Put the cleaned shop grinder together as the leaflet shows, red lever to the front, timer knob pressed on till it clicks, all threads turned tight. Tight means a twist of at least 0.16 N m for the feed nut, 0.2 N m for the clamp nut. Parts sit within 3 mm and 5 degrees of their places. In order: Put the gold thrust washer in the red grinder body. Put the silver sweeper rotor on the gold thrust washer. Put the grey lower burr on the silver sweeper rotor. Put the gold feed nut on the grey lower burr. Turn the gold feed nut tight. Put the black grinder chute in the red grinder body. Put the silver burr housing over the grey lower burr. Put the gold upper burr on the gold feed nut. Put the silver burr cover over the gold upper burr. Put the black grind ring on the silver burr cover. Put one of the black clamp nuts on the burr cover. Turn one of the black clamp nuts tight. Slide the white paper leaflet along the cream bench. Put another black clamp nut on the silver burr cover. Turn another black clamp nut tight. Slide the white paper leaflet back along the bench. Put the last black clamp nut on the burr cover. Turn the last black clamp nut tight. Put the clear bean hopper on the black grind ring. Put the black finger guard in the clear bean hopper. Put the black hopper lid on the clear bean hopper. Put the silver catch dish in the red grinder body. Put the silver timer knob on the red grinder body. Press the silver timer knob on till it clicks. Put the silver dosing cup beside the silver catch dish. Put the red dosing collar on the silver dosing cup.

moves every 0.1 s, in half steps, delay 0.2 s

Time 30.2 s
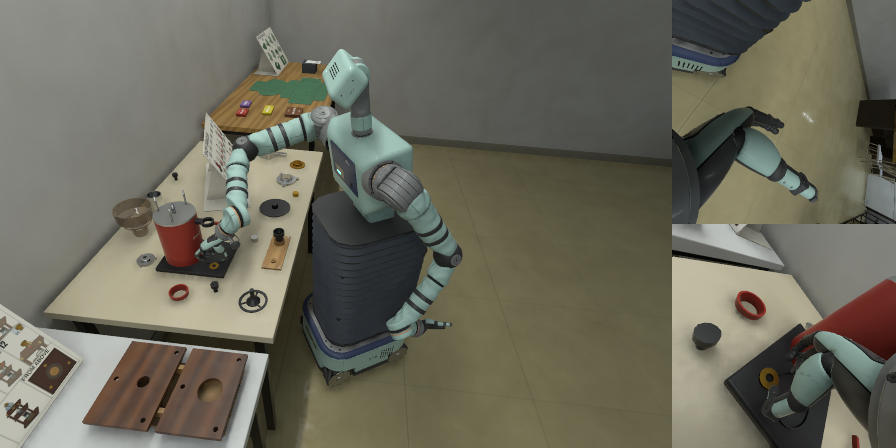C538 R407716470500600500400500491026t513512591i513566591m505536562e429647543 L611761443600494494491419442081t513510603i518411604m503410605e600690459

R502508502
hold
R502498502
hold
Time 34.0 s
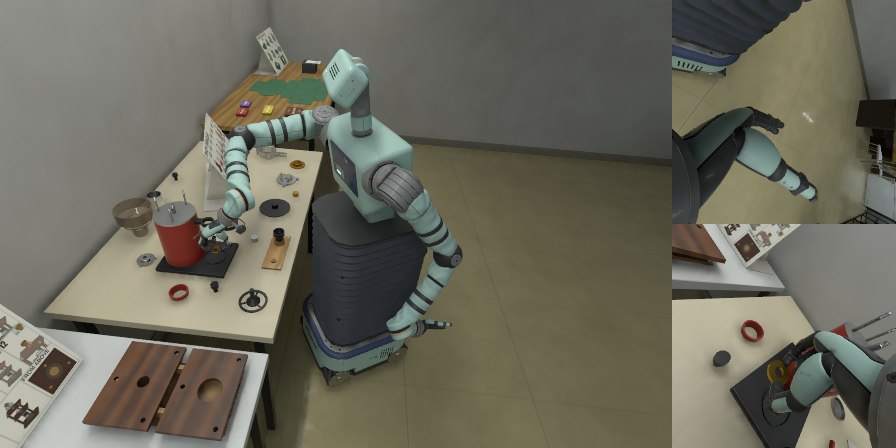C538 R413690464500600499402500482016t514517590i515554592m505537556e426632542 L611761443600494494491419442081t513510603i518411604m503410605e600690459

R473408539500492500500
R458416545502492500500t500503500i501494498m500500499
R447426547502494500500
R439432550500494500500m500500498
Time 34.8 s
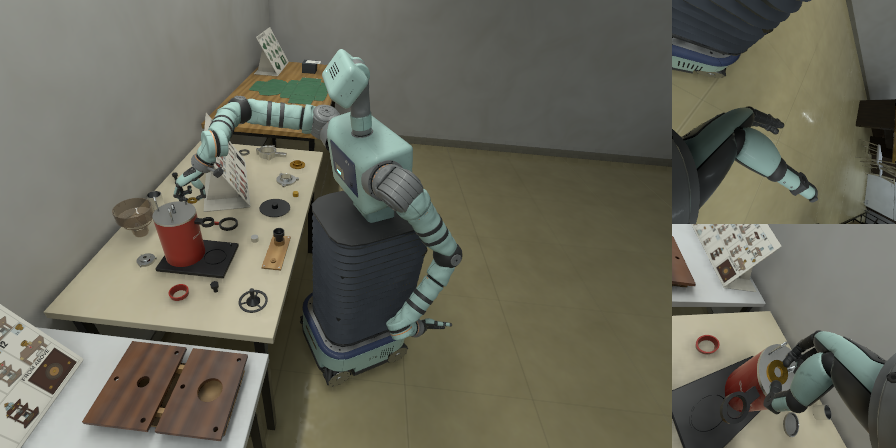C538 R392658482500600500404500471014t514518592i515553592m505537554e423618564 L611761443600494494491419442081t513510603i518411604m503410605e600690459

R434520513500496500500
R467538506
R492534501
R502514500t499502498i501496498
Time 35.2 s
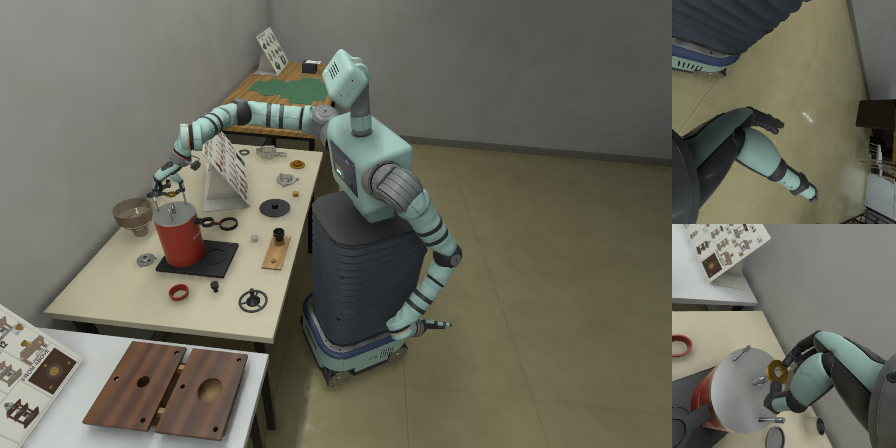C538 R378662486501600500405501469014t514518592i515553592m505537554e423622564 L611761443600494494491419442081t513510603i518411604m503410605e600690459

Rt499501498i500497499m500500501
hold
Rm500500502
Ri501496498
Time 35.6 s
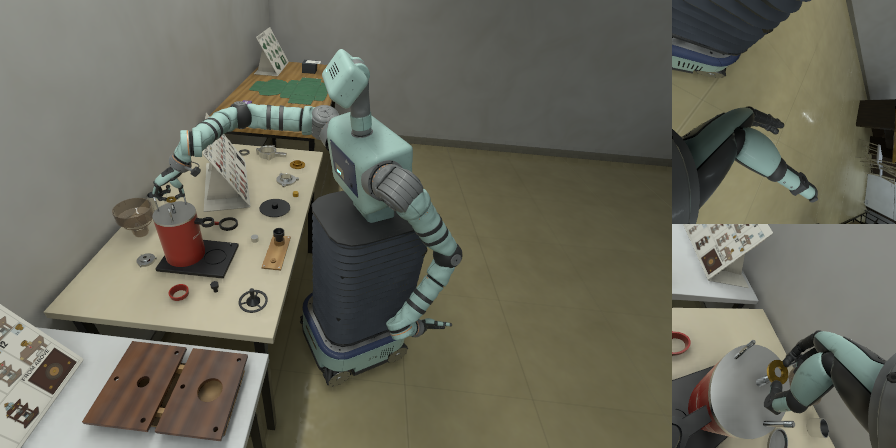C538 R378664486500600500405500469015t513518591i515554592m505537555e423624565 L611761443600494494491419442081t513510603i518411604m503410605e600690459

hold
hold
R504496501
hold
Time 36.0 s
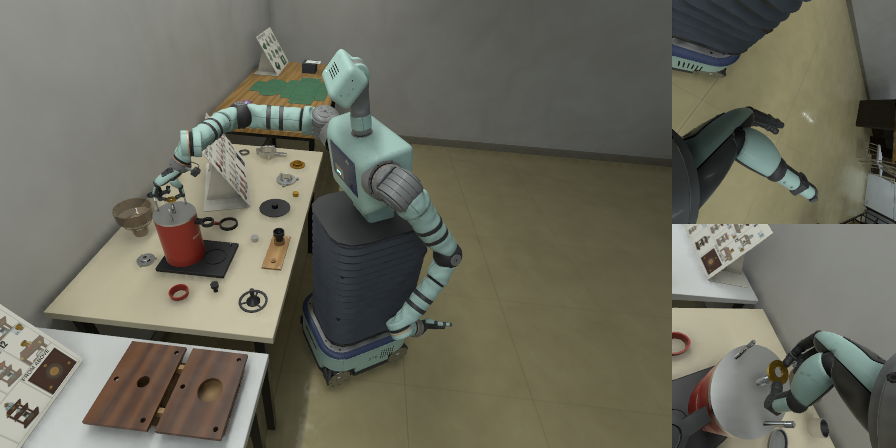C538 R378664486500600500405500469015t513518591i515553592m505537556e423624564 L611761443600494494491419442081t513510603i518411604m503410605e600690459

R502498500
hold
R500498502
R495496507500500498500
R492496511501500494500
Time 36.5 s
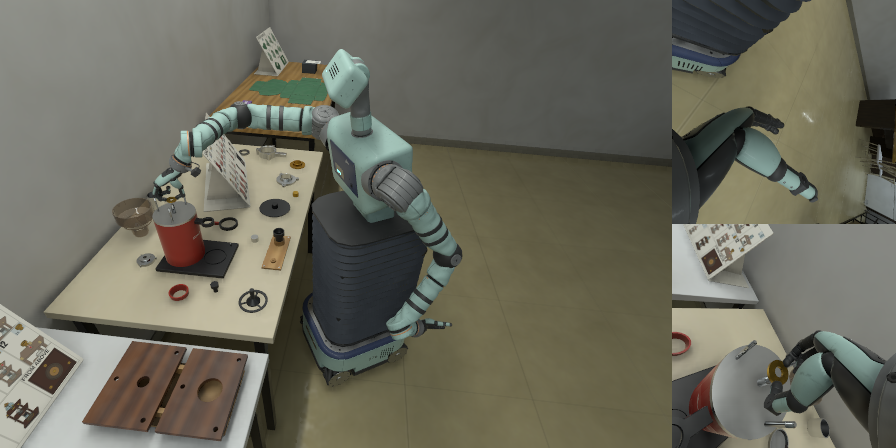C538 R378664485500600500405500469015t513518591i515553592m505537556e423624564 L611761443600494494491419442081t513510603i518411604m503410605e600690459

hold
R500496502500500498500
hold
hold
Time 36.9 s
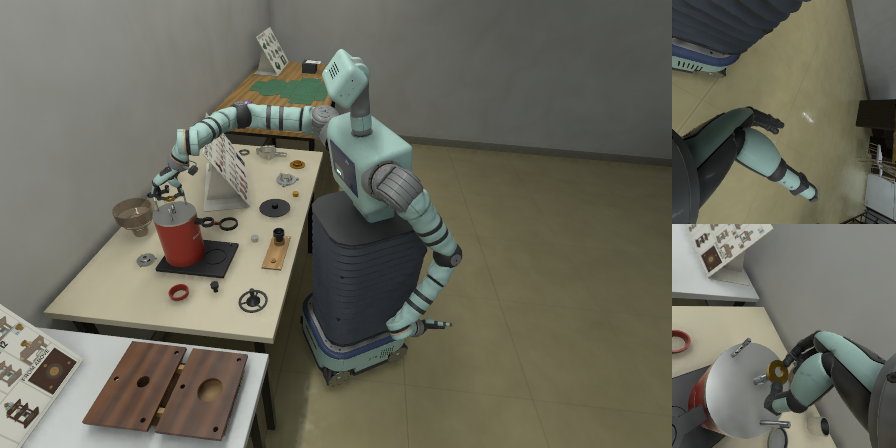C538 R377664487504600501405504469015t513518591i515553592m505537556e423624564 L611761443600494494491419442081t513510603i518411604m503410605e600690459

R502506502502500500500
R502514502
R502516502502500502500
R504516503
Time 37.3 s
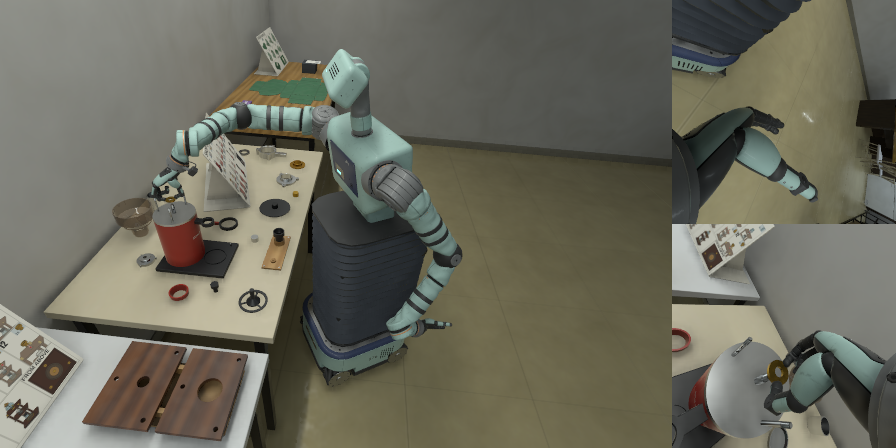C538 R377666487504600502405504469015t513518591i515553592m505537556e423625564 L611761443600494494491419442081t513510603i518411604m503410605e600690459

R504516503
R502518502
R502520502
R502522502
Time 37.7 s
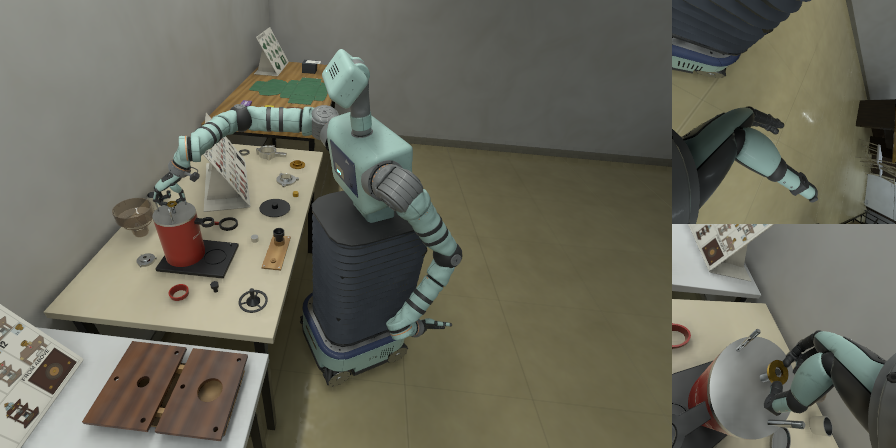C538 R377671487503600502405503469015t513518591i515553592m505537556e423627564 L611761443600494494491419442081t513510603i518411604m503410605e600690459

R502526500
R502524502
R502512502
hold
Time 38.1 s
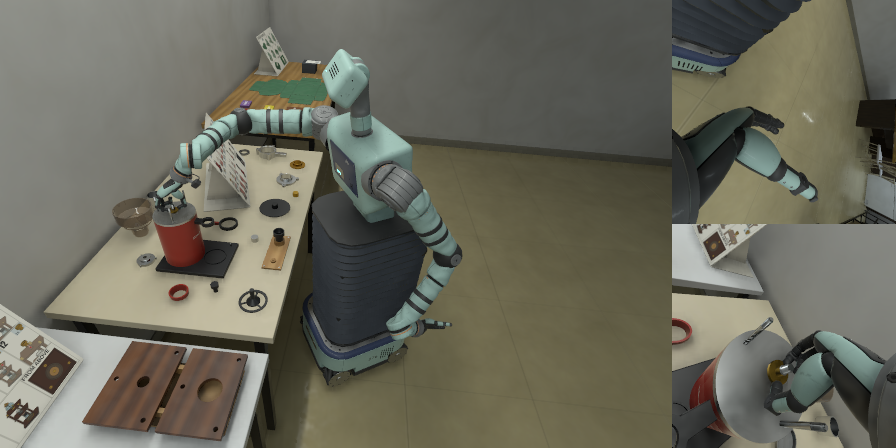C538 R377677487503600502405503469015t513518590i515553591m505537556e423630564 L611761443600494494491419442081t513510603i518411604m503410605e600690459

hold
Rt500501500i500498500
Rt500501500i500499500
Rt500499500i500501500
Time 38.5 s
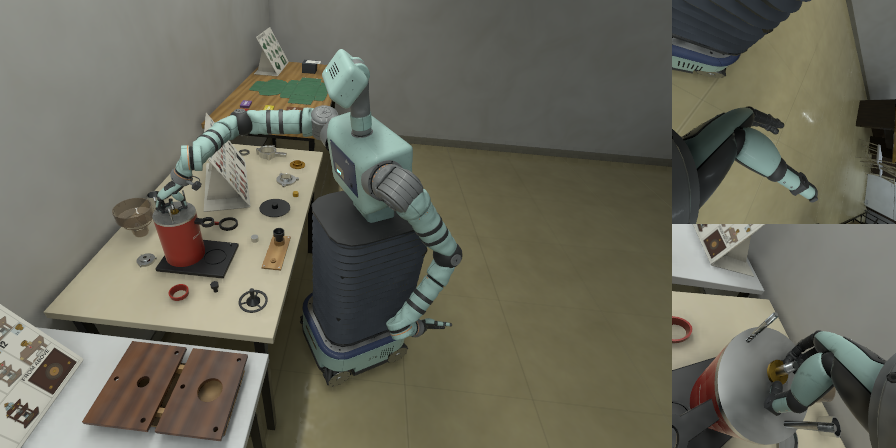C538 R377677487503600502405503469015t513518591i515553591m505537556e423630564 L611761443600494494491419442081t513510603i518411604m503410605e600690459

Rt500498500i500501500
Rt500497500i500502500
Rt500497500i500503500
Rt499495500i499508500m500500501
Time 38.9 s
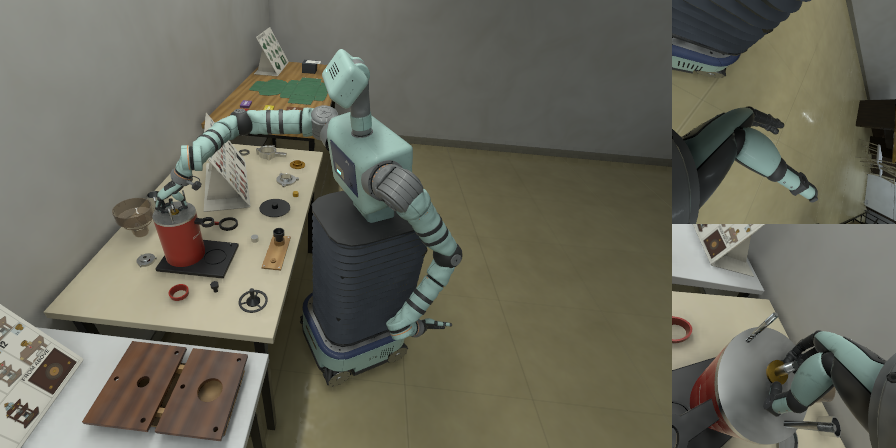C538 R377677487503600502405503469017t513516591i515554591m505537556e423630564 L611761443600494494491419442081t513510603i518411604m503410605e600690459

Rt499495500i498513500m500499503
Rt500498500i498513500m500499504
Rt500501500i498511500m500500504
R500496502m500500503
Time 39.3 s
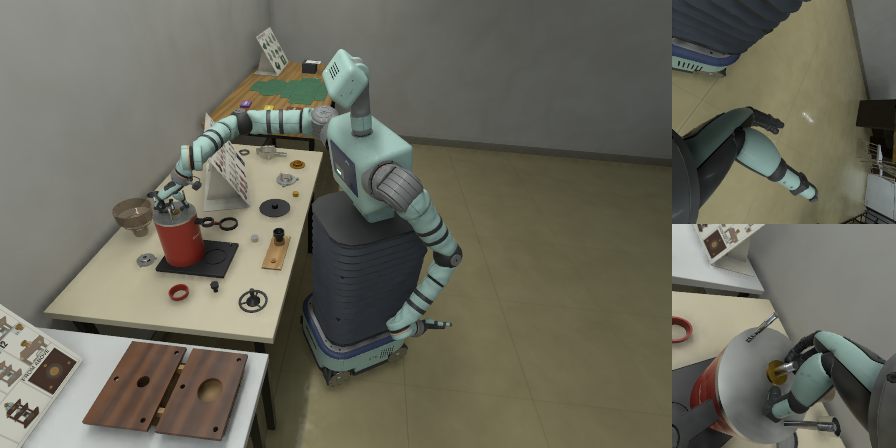C538 R377677487503600502405503469027t513511591i513565591m505536559e423630564 L611761443600494494491419442081t513510603i518411604m503410605e600690459

R500478502
R502458500
R504452501i500496501m500500501
R504456501i501495501
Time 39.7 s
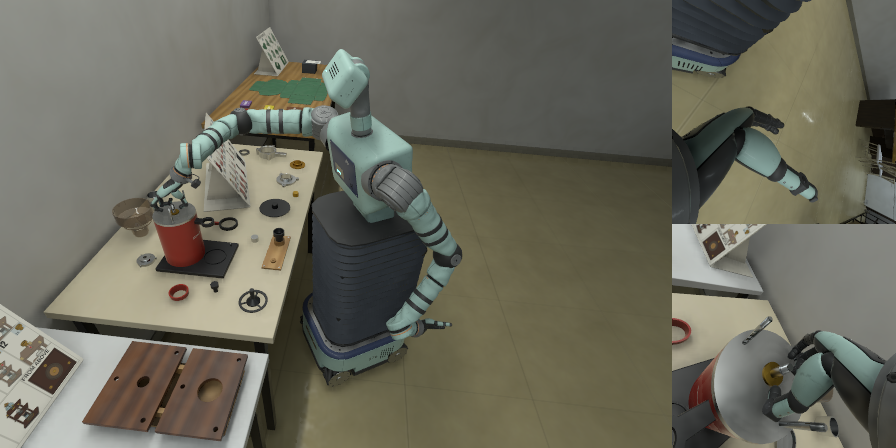C538 R377673487503600502405503469029t513513591i513571591m505536562e423628564 L611761443600494494491419442081t513510603i518411604m503410605e600690459

R502472500i501495500
hold
hold
R511474508500494500500t500496500i499503500
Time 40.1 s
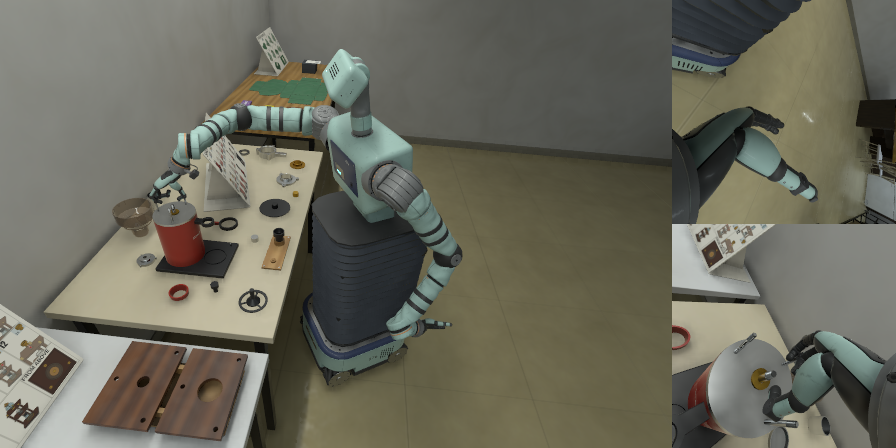C538 R377667487503600502405503469026t513513591i513566591m505536562e423625564 L611761443600494494491419442081t513510603i518411604m503410605e600690459

R522452517500488500500t500491505i499509506e502472529
R524444544500482500500t500488510i499514512
R519442569500478500500t500490511i500511511
R510452588500476500500t500494507
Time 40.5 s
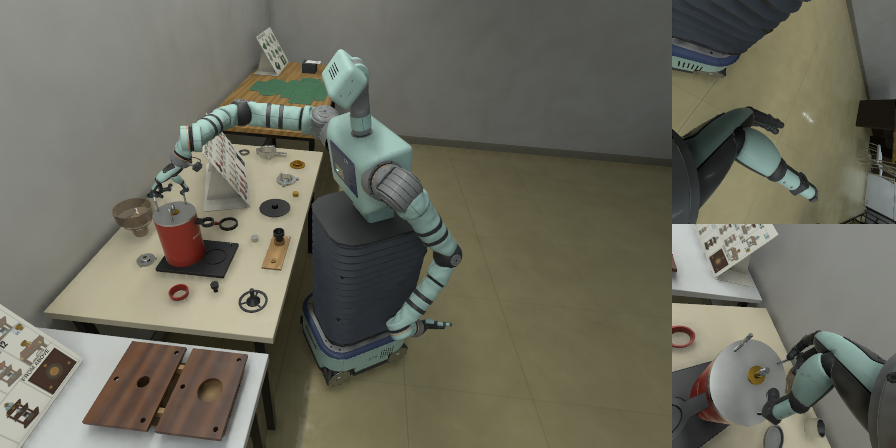C538 R380659491502600502408503461038t513506596i512575598m505536563e423621571 L611761443600494494491419442081t513510603i518411604m503410605e600690459

R501462597500476498500
R495466598500474498500t500499501
R493466596500474500500
R493466596500474500500t500499500
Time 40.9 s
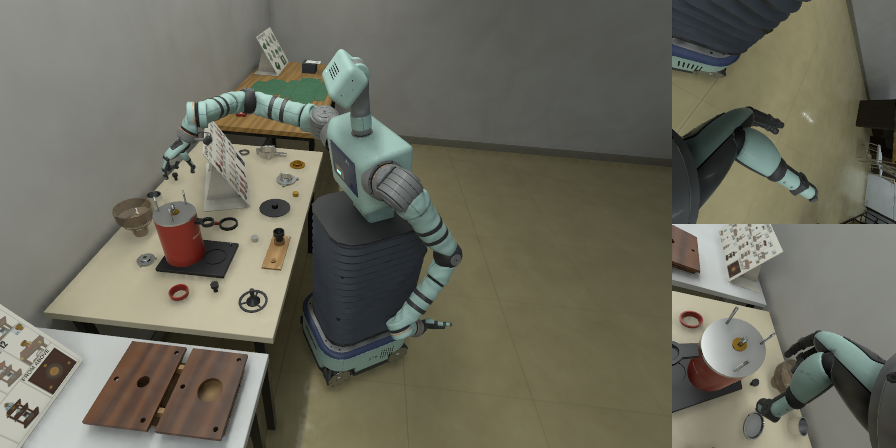C538 R381650511501600502417502444046t513500603i513581604m505536563e428618591 L611761443600494494491419442081t513510603i518411604m503410605e600690459

R494466592500474498500
R496470574500476500500
R501476553500482500500
R502484529
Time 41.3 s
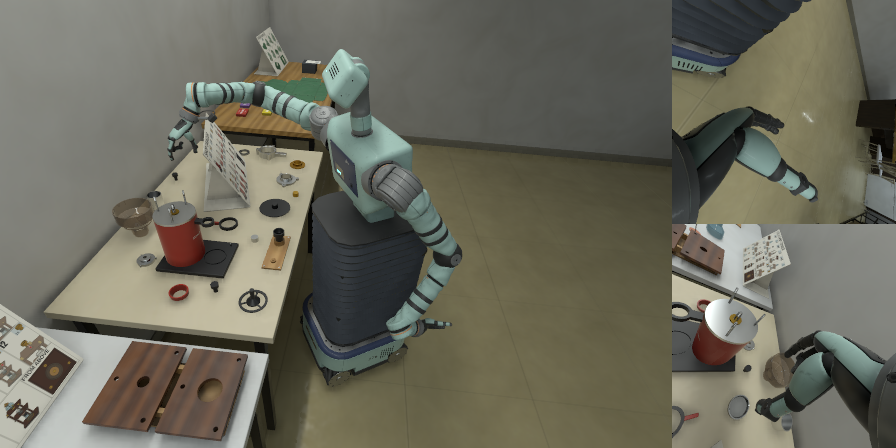C538 R379644530500600502430502429047t513499603i513580604m505536563e435617605 L611760443600494494491419442081t513510603i518411604m503410605e600690459

hold
hold
hold
hold
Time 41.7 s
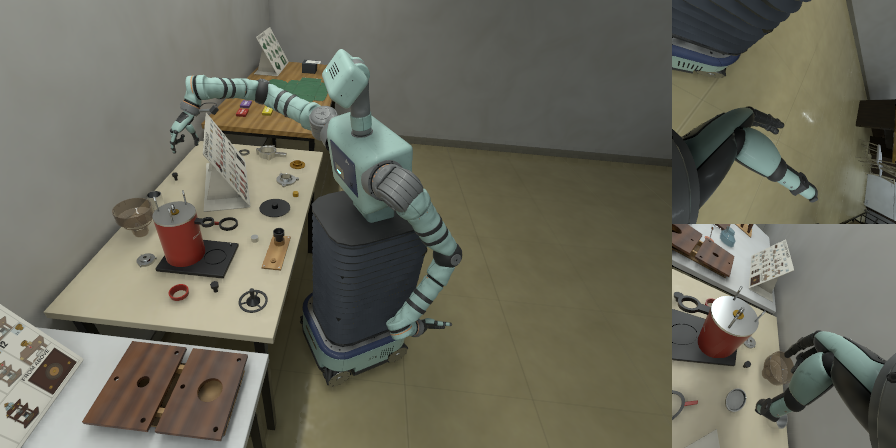C538 R379642534501600502432502427047t513499603i513580604m505536563e436616607 L611761443600494494491419442081t513510603i518411604m503410605e600690459

Rt500499500i501501500m500500503
Rt500496501i502504501m499502517
Rt500494501i504507501m498519535
Rt500492500i504507500m498546538
Rm499546526
Rm500536509
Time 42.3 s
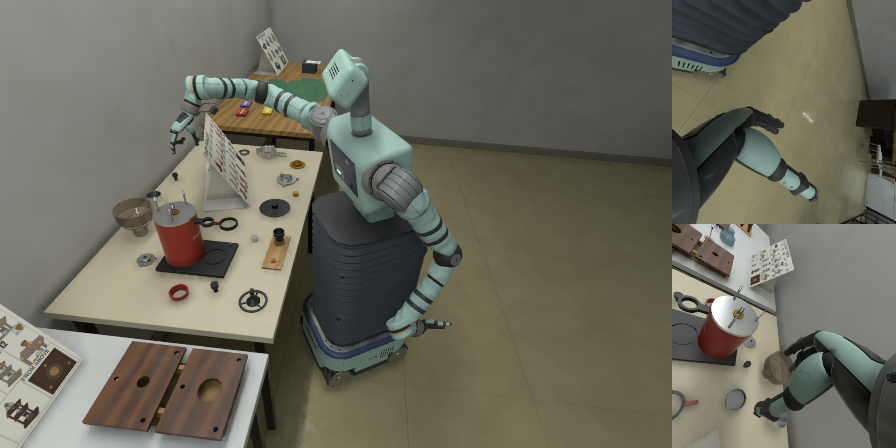C538 R379642534501600502432502427058t513494604i515587605m504543589e436616607 L611761443600494494491419442081t513510603i518411604m503410605e600690459

Rm500518500
Rm500508499
hold
hold
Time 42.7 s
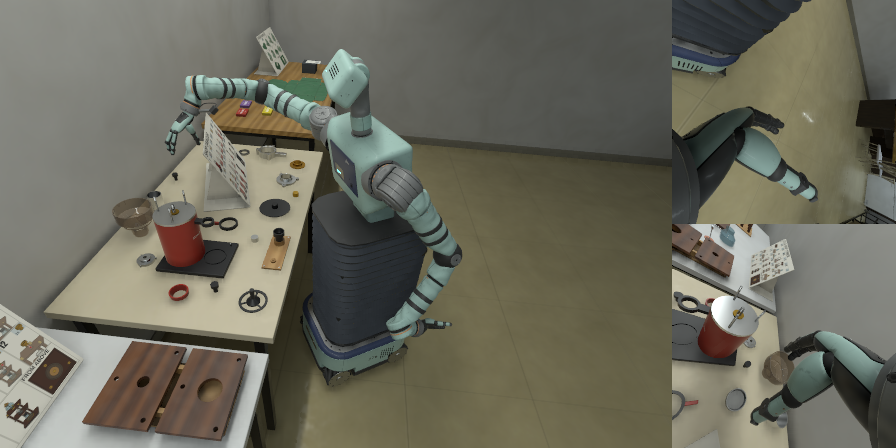C538 R379642534501600502432502427081t513490603i517589604m503588606e436616607 L611761443600494494491419442081t513510603i518411604m503410605e600690459

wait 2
B504504508
B510511523
B516519538
B522527551
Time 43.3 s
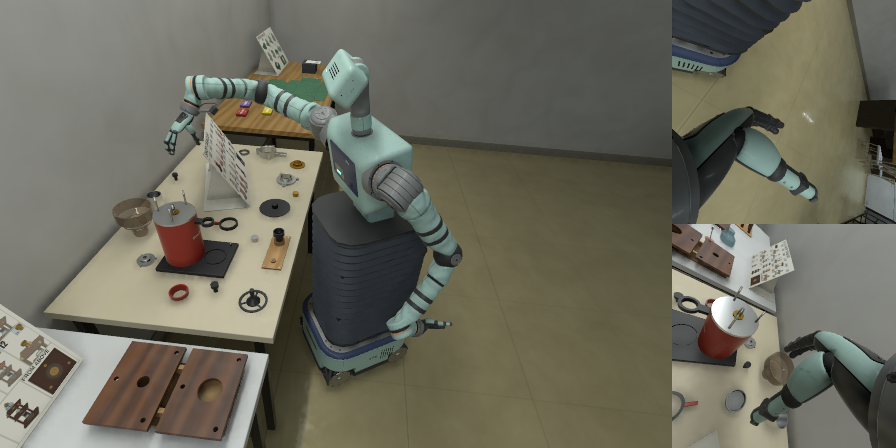C538 R379642530501600502433502425081t513490603i517589604m503590605e432616601 L612760443600494496493418443081t513510603i518411604m503410605e601690458

B526532560
B527533564
B526533564
B523530558
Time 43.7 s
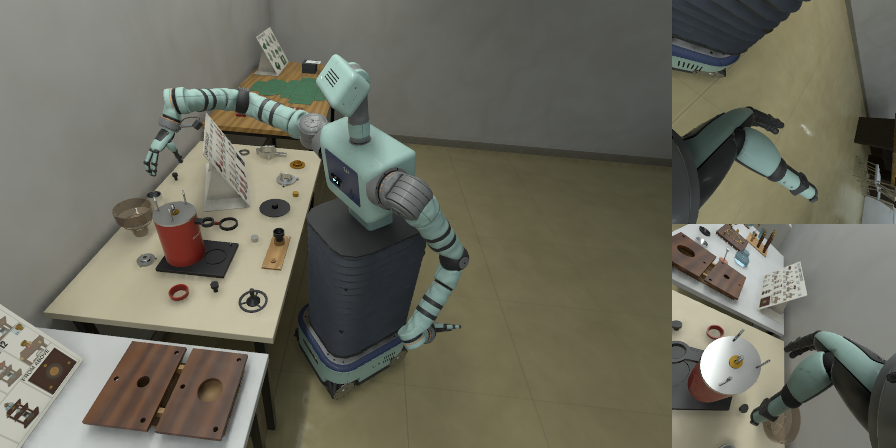C538 R375642486501600503447502416081t513490603i517589604m503590605e416616563 L620761439599493512502419442081t513510603i518411604m503410605e607690453

B520524547
B514517533
B507508516
hold
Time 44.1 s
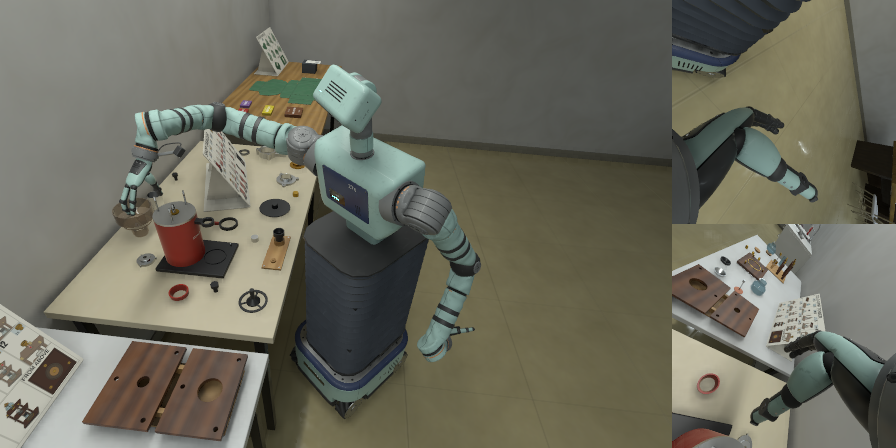C538 R380642444500600503461503408081t513490603i517589604m503590605e408616532 L629761438596494528512419443081t513510603i518411604m503410605e613690450

hold
hold
hold
hold
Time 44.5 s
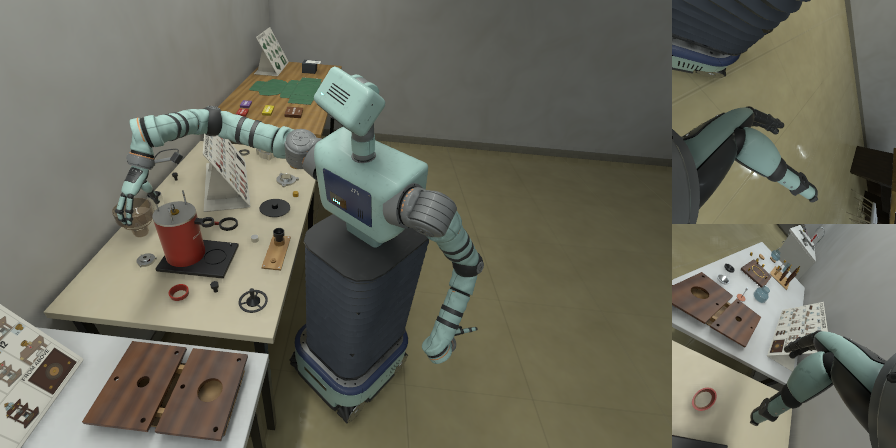C538 R380642442500600502462502407081t513490603i517589604m503590605e407616530 L629760439595494530512419443081t513510603i518411604m503410605e613690450

hold
hold
hold
hold
